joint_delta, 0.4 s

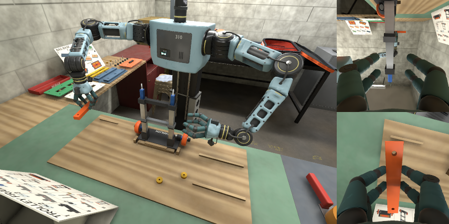R joints 99 63 -116 103 90 -71 -75, 465 -311 174, 1 0 -100, -40 92 0, 22, tips 18 -17 130, 19 21 130, -19 20 131, -19 -18 131. L joints 71 80 -121 98 13 67 -54, 362 221 209, 16 -99 0, 99 16 0, 51, tips 19 34 131, 19 -34 131, -19 -34 131, -19 34 131. Torso joints 810. Base. Camera 876 407 652, -71 -39 -58, -50 87 3

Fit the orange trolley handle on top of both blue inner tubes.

R631515574514597320311485t500515494i500477490m500476489r500523490 L500500500500500499500501t500500500i500500500m500500500r500500500 B500500500
